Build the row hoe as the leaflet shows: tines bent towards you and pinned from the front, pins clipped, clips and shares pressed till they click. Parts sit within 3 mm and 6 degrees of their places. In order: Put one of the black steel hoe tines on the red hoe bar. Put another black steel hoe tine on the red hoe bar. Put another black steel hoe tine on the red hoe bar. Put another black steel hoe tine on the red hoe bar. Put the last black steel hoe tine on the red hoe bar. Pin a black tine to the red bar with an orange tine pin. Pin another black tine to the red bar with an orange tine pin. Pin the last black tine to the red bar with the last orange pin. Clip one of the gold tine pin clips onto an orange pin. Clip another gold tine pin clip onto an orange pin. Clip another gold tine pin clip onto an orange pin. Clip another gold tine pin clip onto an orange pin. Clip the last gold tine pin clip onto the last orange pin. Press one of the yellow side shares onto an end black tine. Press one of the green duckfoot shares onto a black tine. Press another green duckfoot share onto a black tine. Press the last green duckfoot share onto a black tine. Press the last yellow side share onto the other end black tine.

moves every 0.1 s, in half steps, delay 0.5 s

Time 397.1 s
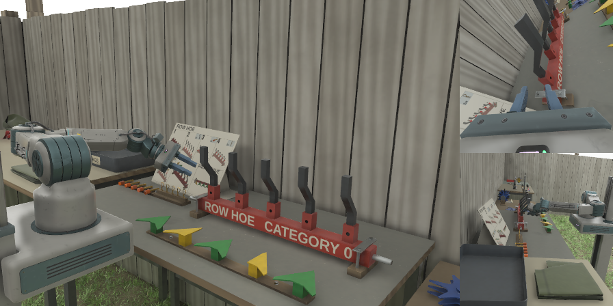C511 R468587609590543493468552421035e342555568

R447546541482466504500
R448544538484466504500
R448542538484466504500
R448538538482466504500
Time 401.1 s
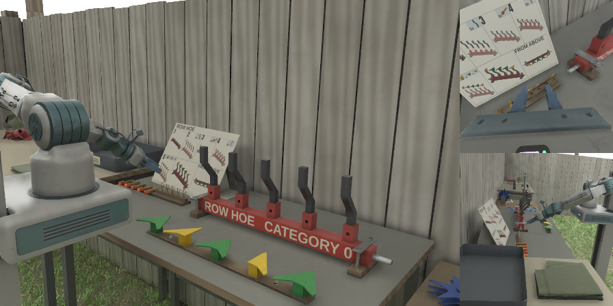C511 R433594635571558540538516409035e335516561

R457538529486470503500
R457534529486472503500
R464536530486474503500
R473538531489478504500
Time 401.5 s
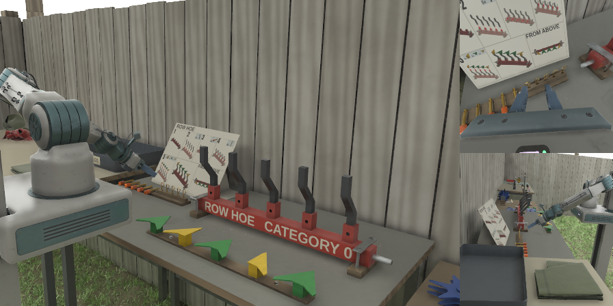C511 R427599640565561545550510414035e338513562

R489536523494486502500
R501528515498494501500
R505518507
R503510503
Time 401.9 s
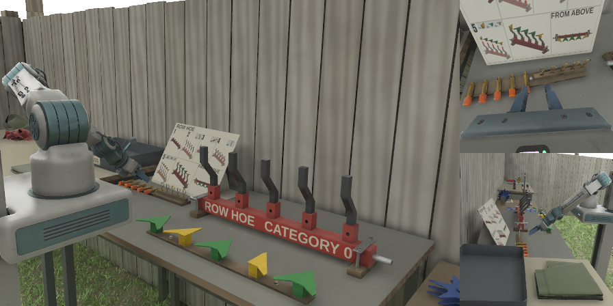C511 R417607646554567551567502426035e344509566

hold
R502502499
hold
hold
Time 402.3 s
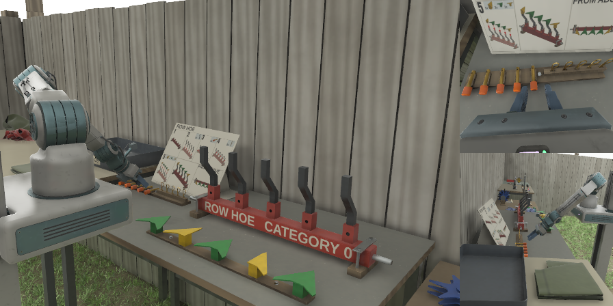C511 R414615651547571553575499434035e349511571

hold
hold
hold
R502516510
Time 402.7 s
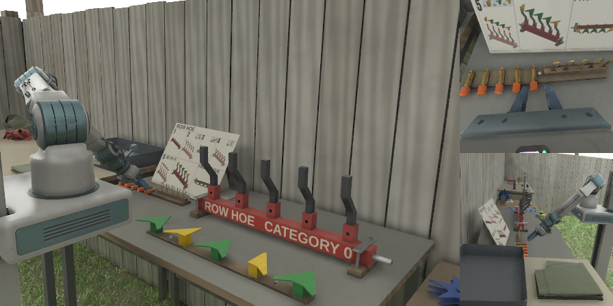C511 R415616652547571553575500434035e350512572

R503532520501498502500
R508538523
R511532517
R507520508502500499500
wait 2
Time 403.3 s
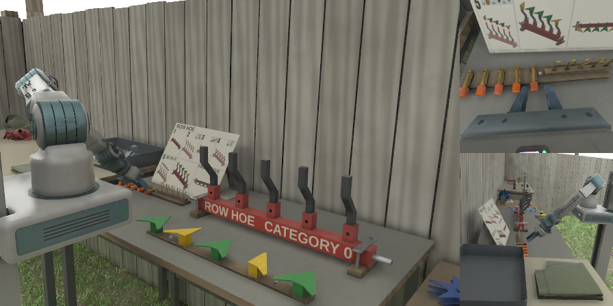C511 R415617652547571553575500434035e350514572

hold
R500500500
hold
R498500501
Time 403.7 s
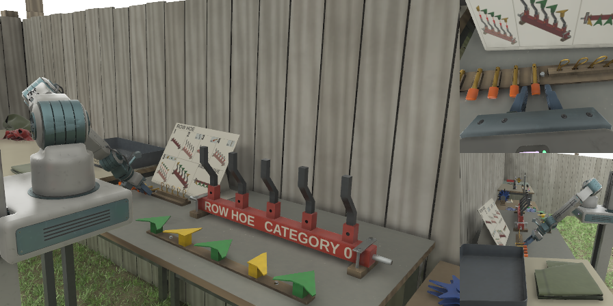C511 R417624656546570554576500435035e353520575

hold
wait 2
R500500500500500500465
hold
hold
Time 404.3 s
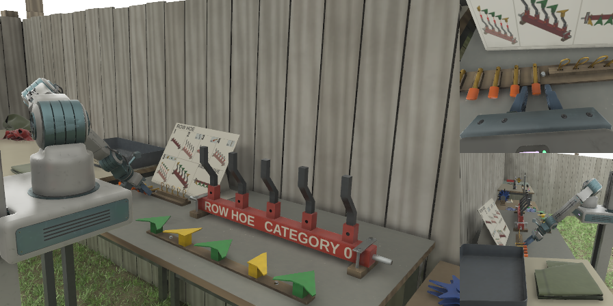C511 R416624656546570554576501435035e353521575

hold
R502488499
R503468497
R512448491
R529432481
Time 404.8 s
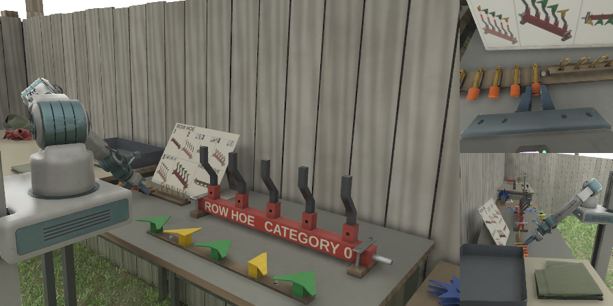C511 R416624656546570554576501435017e353521575

R545422473
R558420466
R563422462
R566424459
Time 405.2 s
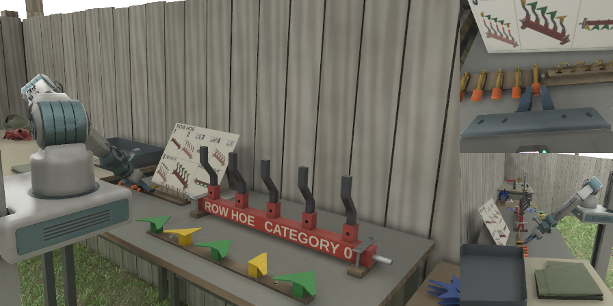C511 R417620656546570554576501435016e353518574

R564426455
R564426453e552422474
R564428453e553424470
R565430450e558426466
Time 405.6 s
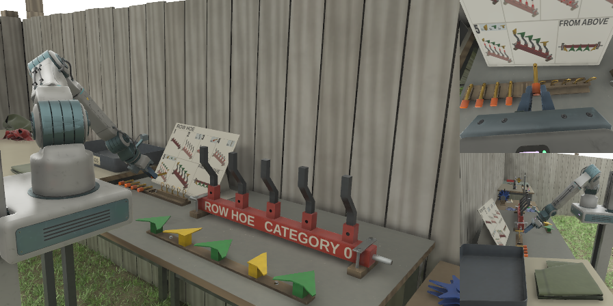C511 R427603650546570554576501435016e360499573

R565434446e560428461
R564436442e560432454
R563436440e560436450
R564440438e559440446
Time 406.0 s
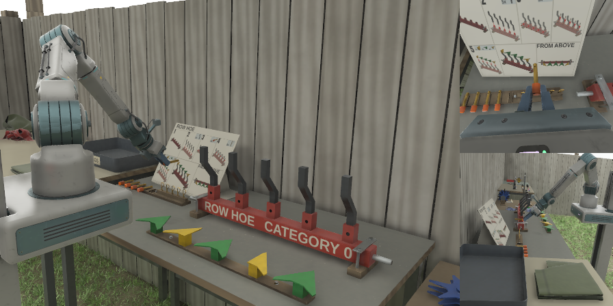C511 R441587640546570554576501435016e372481569

R564444436e560444442
R562448432e558448438
R563452428e557452434
R561456424e555456431
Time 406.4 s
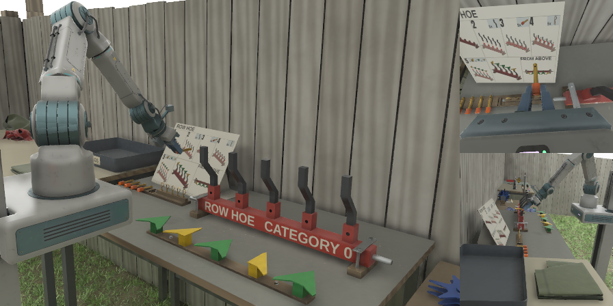C511 R455572628546570554576500435016e386465561

R560460420e552462427
R557466417e550466426
R555472413e546472428
R555476412e538478430
